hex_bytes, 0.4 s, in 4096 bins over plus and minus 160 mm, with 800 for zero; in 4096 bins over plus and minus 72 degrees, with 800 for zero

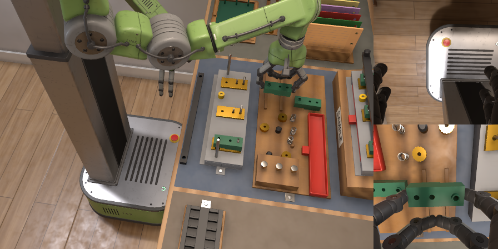R 252 789 678, 1 100 0, -98 1 19, 67, tips 18 -41 146, 18 42 147, -18 5 139, -18 -6 139. L -74 1090 954, 0 100 0, -16 0 -99, 126, tips 18 74 147, 18 -74 147, -18 -74 147, -18 74 147. Base. Camera 1692, -1 83 56, 100 1 0

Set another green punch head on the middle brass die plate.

A52BA67328048057E4957800800800800800800800800800800800800800800800800800800000800800800800800800800800800800800800800800800
